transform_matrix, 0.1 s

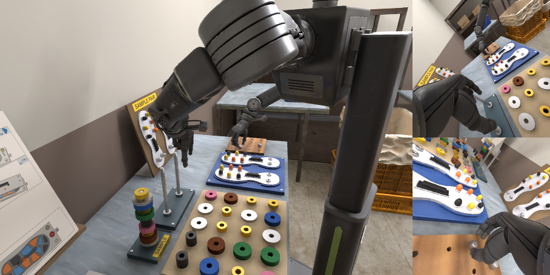R 422 -175 42, 0 1 -100, 26 97 0, 27, tips 13 20 104, 20 59 105, 5 59 105, -8 34 56, -18 33 50. L 263 341 238, 0 0 -100, -54 84 0, 38, tips 13 -5 104, 12 -73 105, 5 -36 63, -9 -33 55, -18 -33 50. Base. Camera -195 779 572, 61 -69 -40, -76 -65 -3
right matrix: -0.965 0.262 0.000 0.422 0.262 0.965 0.005 -0.175 0.002 0.005 -1.000 0.042; gripper: 0.027; thumb: 0.013 0.020 0.104; index: 0.020 0.059 0.105; middle: 0.005 0.059 0.105; ring: -0.008 0.034 0.056; little: -0.018 0.033 0.050
left matrix: -0.843 -0.538 -0.001 0.263 -0.538 0.843 -0.003 0.341 0.003 -0.002 -1.000 0.238; gripper: 0.038; thumb: 0.013 -0.005 0.104; index: 0.012 -0.073 0.105; middle: 0.005 -0.036 0.063; ring: -0.009 -0.033 0.055; little: -0.018 -0.033 0.050
base: 0.000 0.000 0.000

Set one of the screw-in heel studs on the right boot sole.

right matrix: -0.965 0.262 0.000 0.422 0.262 0.965 0.005 -0.175 0.002 0.005 -1.000 0.038
left matrix: -0.843 -0.538 -0.002 0.263 -0.538 0.843 -0.003 0.341 0.003 -0.002 -1.000 0.238; gripper: 0.037; thumb: 0.012 -0.004 0.104; index: 0.012 -0.074 0.105
